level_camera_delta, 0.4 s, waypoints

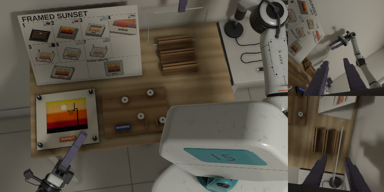R 125 1048 788, 0 100 0, -14 0 99, 46. L -206 1167 340, 54 -31 78, 10 -90 -43, 40. Base. Camera 2131, 0 92 38, 100 0 0

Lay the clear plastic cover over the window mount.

R500557498 L500500500500500500500 B500500500
